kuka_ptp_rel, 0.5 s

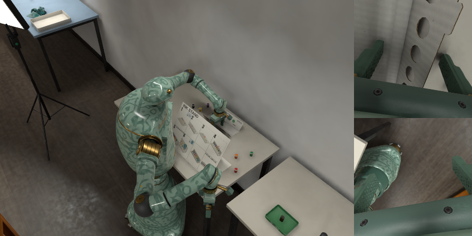R joints 162 83 -136 112 155 -136 79, 353 -448 322, 0 0 -100, 0 -100 0, 110. L joints 60 63 -78 107 98 -90 27, 406 322 17, -2 -3 -100, -70 -71 4, 84. Torso joints 367. Base. Camera 323 -1167 1541, -9 71 -70, 99 10 -3

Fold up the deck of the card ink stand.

R: PTP_REL {A1 -0.14, A2 -0.11, A3 0.00, A4 -0.04, A5 -0.14, A6 0.22, A7 -0.14}
L: PTP_REL {A1 -0.45, A2 -0.70, A3 0.68, A4 -4.33, A5 0.37, A6 1.16, A7 -4.28}
